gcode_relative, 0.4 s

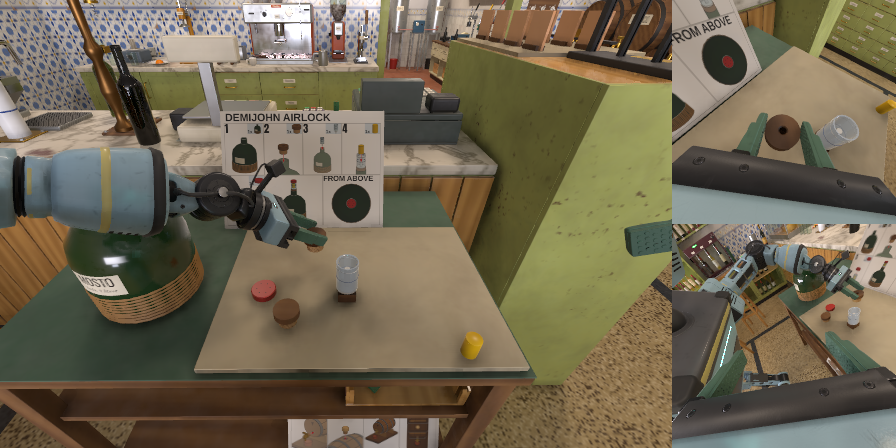R 372 -145 359, -5 90 -43, 98 -4 -19, 110. L 665 188 114, 52 -62 -59, -77 -64 -1, 46. Head 15 36. Camera 214 23 480, 78 21 -59, 26 -97 0

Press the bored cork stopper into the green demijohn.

T2 G91 G1 X-37.8 Y60.3 Z51.5 A-0.1 B0.2 C14.5 S35.6
